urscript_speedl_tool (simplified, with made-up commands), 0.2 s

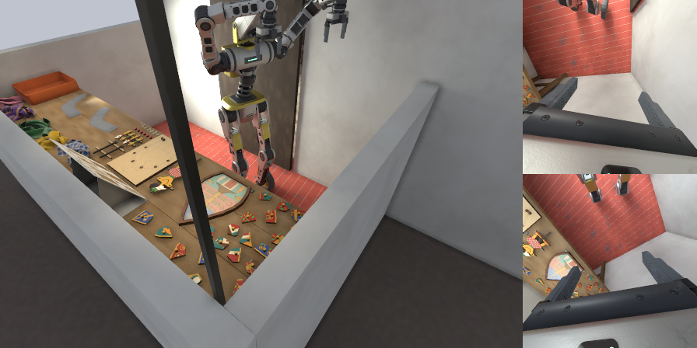R 31 440 1383, 0 100 0, 83 0 55, 110. L 380 421 1568, 0 100 0, 83 0 56, 110. Base. Camera 960, -1 66 75, 100 1 0

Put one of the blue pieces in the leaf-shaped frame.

right: speedl(in_tool([0.001, -0.002, 0.000, 0.00, 0.00, 0.00]), a=5)
right: rq_move(0)
left: speedl(in_tool([-0.002, -0.003, -0.001, 0.00, 0.00, 0.00]), a=5)
left: rq_move(0)
set_base([0.024, 0.000, -0.01])
